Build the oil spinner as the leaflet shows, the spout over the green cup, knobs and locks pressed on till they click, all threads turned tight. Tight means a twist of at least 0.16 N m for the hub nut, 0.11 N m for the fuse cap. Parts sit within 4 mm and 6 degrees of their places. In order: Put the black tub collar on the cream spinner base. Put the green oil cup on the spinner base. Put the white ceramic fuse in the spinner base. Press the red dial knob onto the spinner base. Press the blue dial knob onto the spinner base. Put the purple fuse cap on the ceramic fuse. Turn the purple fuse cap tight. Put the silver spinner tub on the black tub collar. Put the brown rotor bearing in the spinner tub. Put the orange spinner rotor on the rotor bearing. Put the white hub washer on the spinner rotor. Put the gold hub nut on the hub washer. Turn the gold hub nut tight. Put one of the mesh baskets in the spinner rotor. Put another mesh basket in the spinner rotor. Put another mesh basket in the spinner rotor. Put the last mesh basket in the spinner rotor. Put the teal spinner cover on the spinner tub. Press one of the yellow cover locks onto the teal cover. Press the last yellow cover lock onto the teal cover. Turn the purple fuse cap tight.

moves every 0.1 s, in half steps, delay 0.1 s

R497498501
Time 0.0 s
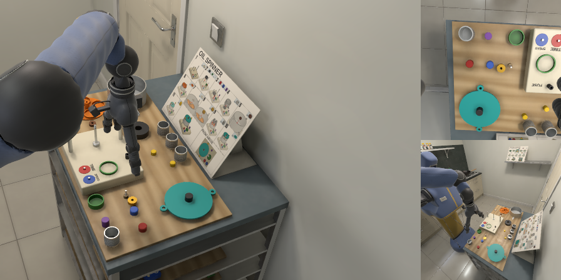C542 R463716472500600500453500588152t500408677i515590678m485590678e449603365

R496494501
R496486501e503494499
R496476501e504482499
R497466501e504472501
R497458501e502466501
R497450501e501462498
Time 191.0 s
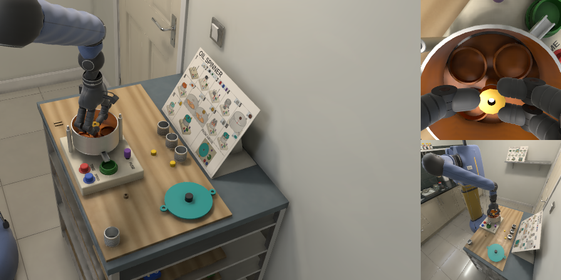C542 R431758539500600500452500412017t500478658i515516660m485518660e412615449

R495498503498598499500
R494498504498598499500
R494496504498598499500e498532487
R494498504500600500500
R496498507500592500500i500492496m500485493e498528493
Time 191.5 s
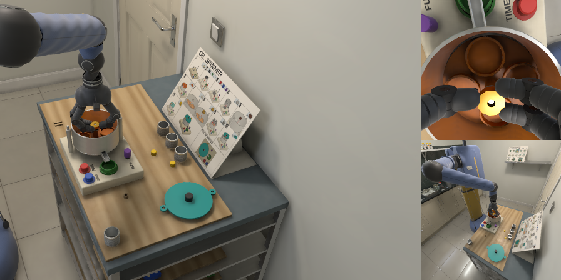C542 R430758538500600500401500484016t500478658i515513659m485520660e411623444

R497496509498570499500e501518498
R497496509498546499500e501514503
R499496510500534500500i500496498m500484492e500512500
R499496510500532500500e500510500
R501496511499534497500e501510503
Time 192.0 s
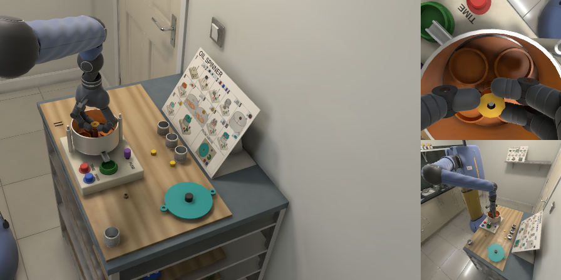C542 R430759538499600501406499535014t500478658i515509657m485521661e411627442

R499498502500498500500i500500499m500483491
hold
hold
hold
hold
R497498501i500500501m500481491
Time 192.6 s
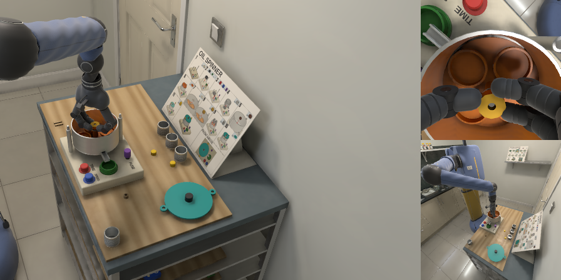C542 R430759537499600501407499537014t500479658i515509657m485522661e410628441

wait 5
Rt500512493m500481490
hold
hold
Rt500507497m500489495
Rt500501500m500498500
Rt500499500i500501500m500501500
R497498501t500497500i500503500m500502500
Rt500496499i500505500m500503499
Rt500495500i500511501m500504499
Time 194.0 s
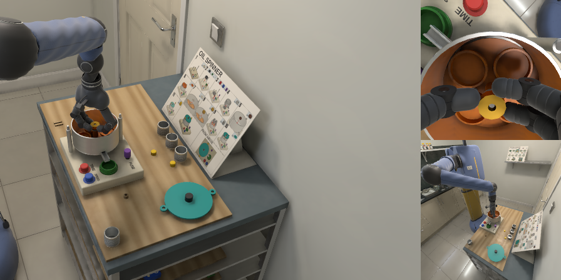C542 R430759537499600501407499537019t500476658i515511658m485525661e410628441

Rt500498500i500514501
Ri500510502m500500499
Rm500497500
Ri500501501
hold
Rt500500501
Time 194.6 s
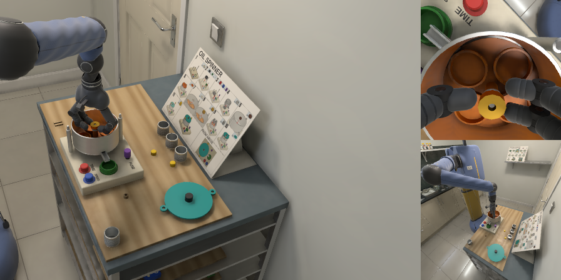C542 R430759537499600501407499537029t500474658i515524660m485525660e410628441

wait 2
R497486503t500493500i500508501m500508500
R497472501t500492500i500509501m500511500
R500456494t500493500i500508500m500508500
R505446479m500503500
R513452454
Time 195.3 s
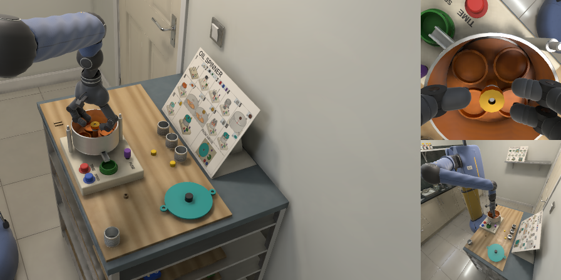C542 R430754537499600501407499537044t500466659i515532661m485534660e409625439

R520470429e470480437
R527490406e463488427
R532508391e459500421
R532518384498500499500e458510425
R532524386e459514434
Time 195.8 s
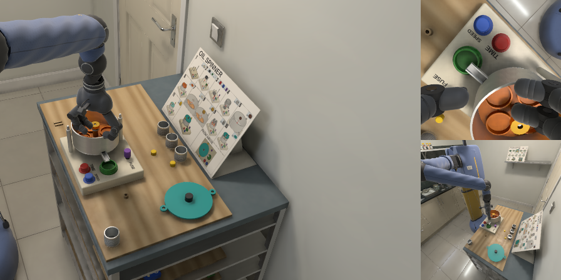C542 R437748516499600501407499537047t500465659i515534660m485534660e401620422

R531526388e458516435
R533524389e458516437
R532526386e458514442
R532528386e460516449
R534526385e462516451
